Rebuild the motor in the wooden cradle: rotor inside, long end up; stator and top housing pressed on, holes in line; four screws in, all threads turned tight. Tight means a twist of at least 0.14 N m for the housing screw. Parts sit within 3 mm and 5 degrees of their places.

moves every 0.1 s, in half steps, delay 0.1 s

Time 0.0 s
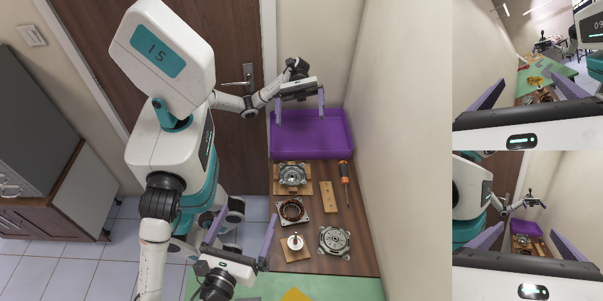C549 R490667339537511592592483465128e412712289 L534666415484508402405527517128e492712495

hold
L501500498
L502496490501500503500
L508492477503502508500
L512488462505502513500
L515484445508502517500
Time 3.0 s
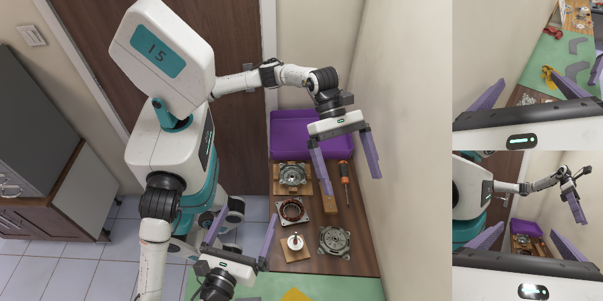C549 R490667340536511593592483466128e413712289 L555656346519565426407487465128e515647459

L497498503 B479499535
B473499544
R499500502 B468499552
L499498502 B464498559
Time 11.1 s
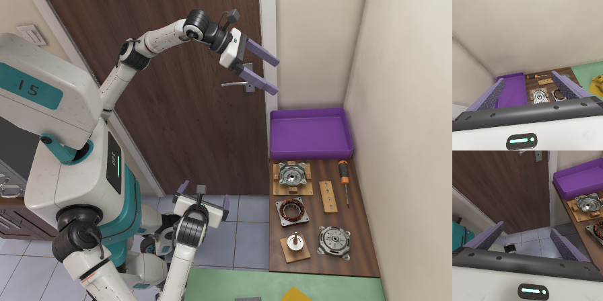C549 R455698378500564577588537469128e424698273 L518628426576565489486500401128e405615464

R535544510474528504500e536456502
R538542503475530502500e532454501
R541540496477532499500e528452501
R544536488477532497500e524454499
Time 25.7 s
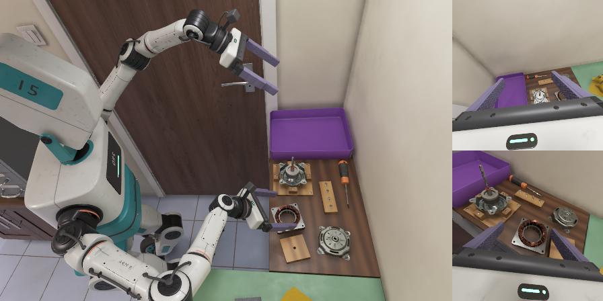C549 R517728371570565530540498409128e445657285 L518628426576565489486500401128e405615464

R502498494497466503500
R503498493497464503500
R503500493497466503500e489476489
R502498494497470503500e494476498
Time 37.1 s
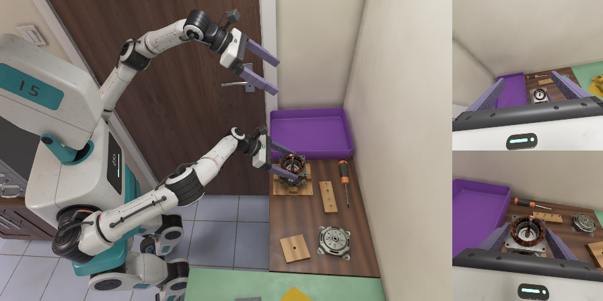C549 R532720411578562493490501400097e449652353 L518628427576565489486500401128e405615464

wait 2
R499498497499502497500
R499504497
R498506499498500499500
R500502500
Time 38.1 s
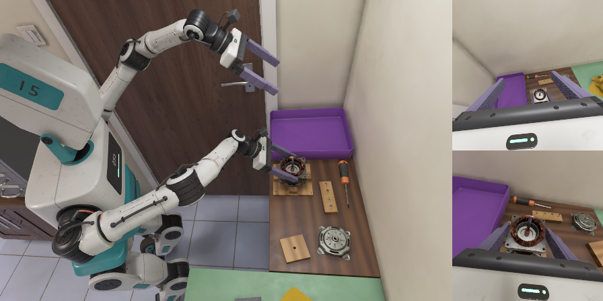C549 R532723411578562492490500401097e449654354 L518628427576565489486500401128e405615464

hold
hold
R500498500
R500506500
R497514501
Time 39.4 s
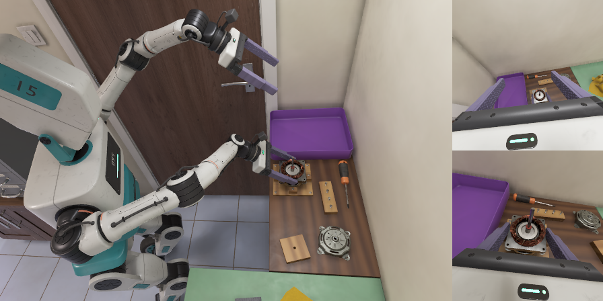C549 R532728411580560492489500401097e448658355 L517628426576564489486500401128e405615464

R498528499e503520497
R500516500e503514493
R500506500e502506494
R500496500
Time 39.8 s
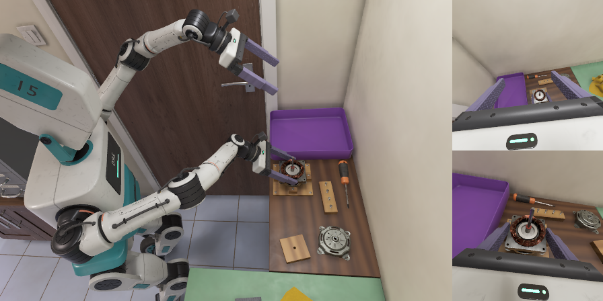C549 R532728411580560492489500401097e449659354 L518628426576565489486500401128e405615464

R500492500
R500488500
R500486500
R500484500
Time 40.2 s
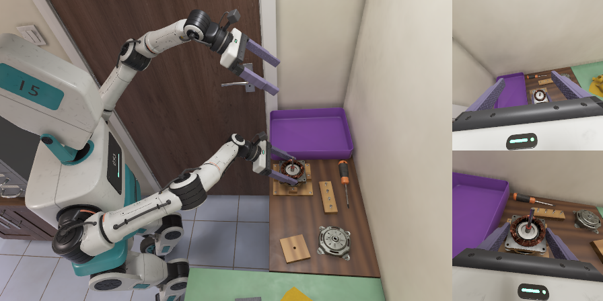C549 R532728411579561492490500401097e449659353 L518628427575565489486500401128e405615464

hold
hold
R497494501
R497494501501500498500
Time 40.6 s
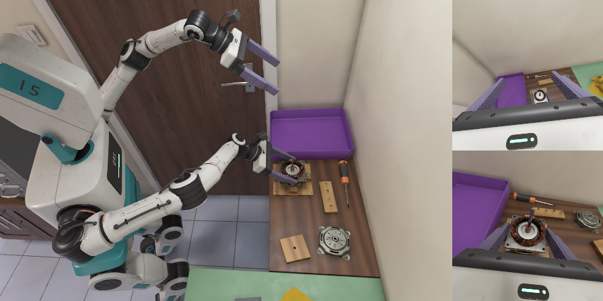C549 R532728411578562492490500401097e449659353 L518628427576565489486500401128e405615464

hold
hold
R498496499
hold
hold
hold
R498498499500500500531
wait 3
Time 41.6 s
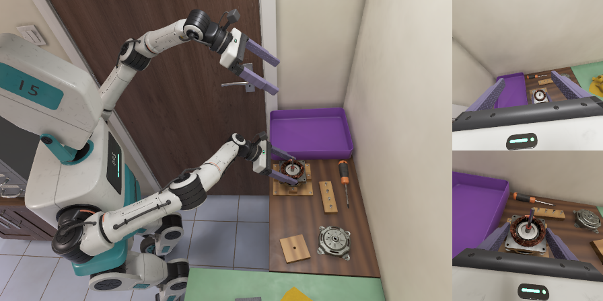C549 R532728411578562492490500401097e449659353 L518628427576565489486500401128e405615464

hold
hold
hold
hold
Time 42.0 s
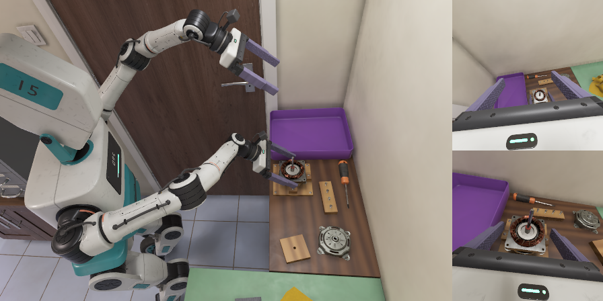C549 R532727411578561492489500401128e449659353 L518628426576565489486500401128e405615464

R497498501
R486480503
R472462499
R456456486
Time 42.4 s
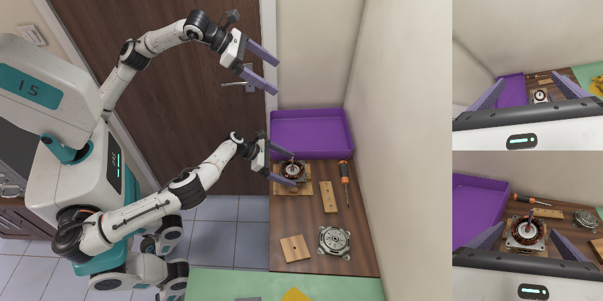C549 R529723411578561492490500401128e450655351 L518628427576565489486500401128e405615464

R446458468500502500500
R441460449500504500500
R442464432499506502500
R454472415499508502500
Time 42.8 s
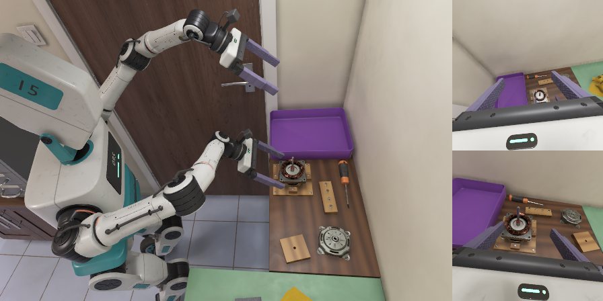C549 R516714400578561490488500401128e452644339 L518628427576565489486500401128e405615464

R473484406498508499500e499466430
R502502403498510499500e500482435
R529518406499510502500e501500437
R547528409499510502500e502514444
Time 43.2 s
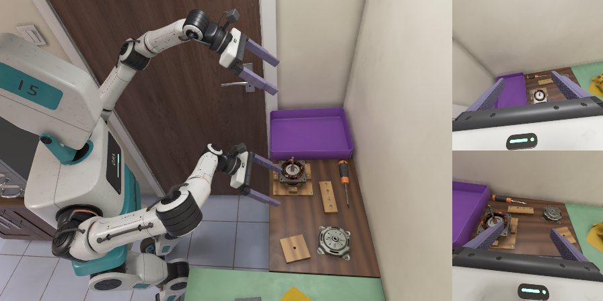C549 R516714380578561486482500402128e452639323 L518628427576564489486500401128e405615464

R556530415498508499500e502518455
R559532419498508499500
R558532420500508500500
R560532421500508500500
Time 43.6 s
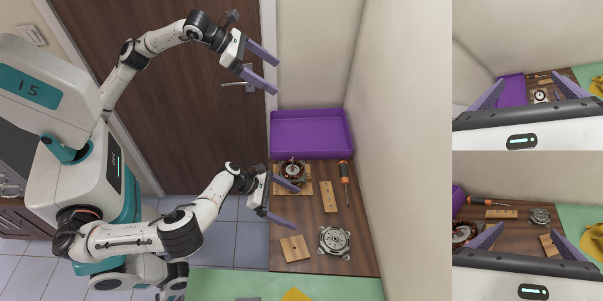C549 R530721362577561480475500403128e453644314 L518628427576565489486500401128e405615464

R558534425500506500500
R556534441501504498500e503542477
R552534459501504498500e503544488
R541530476e505532504
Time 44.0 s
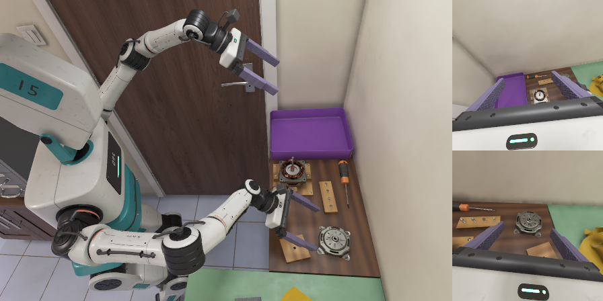C549 R542728349576561477471500404128e453653309 L518628426576565489486500401128e405615464

R528522490
R514510497
R504504500
hold
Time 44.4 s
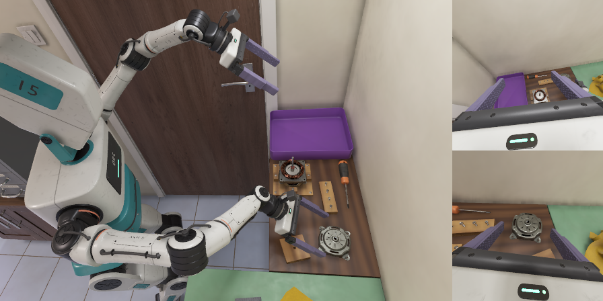C549 R547731347576560477471500404128e454656311 L518628426576565489486500401128e405615464

hold
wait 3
R515512496
R527524492
R530530491
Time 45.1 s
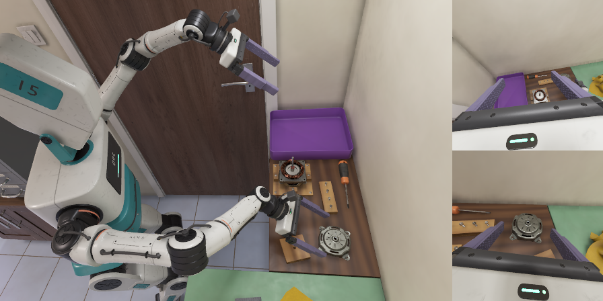C549 R549733347576560477471500404128e454658312 L518628427576565489486500401128e405615464

R530526491500498500500
R527522492
R523518492500500500500
R513512495
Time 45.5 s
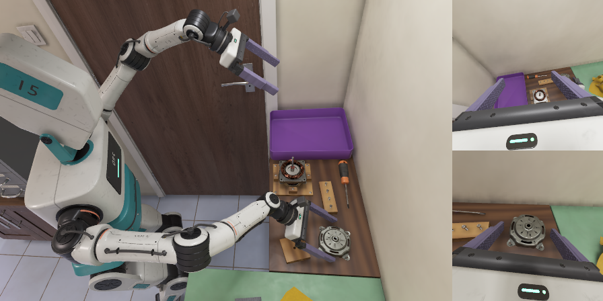C549 R555739345576561477472500404128e455663316 L518628427576565489486500401128e405615464

hold
R500500500
R500500500500500500460
R500500500500500500460
R500500500500500500460
hold
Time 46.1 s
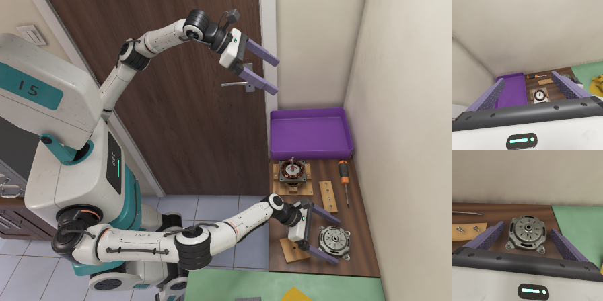C549 R556740345576561477472500404128e455664316 L518628426576565489486500401128e405615464

R500500500500500500460
R500500500500500500460
R500500500500500500490
R500500500500500500490
R500500500500500500490
hold
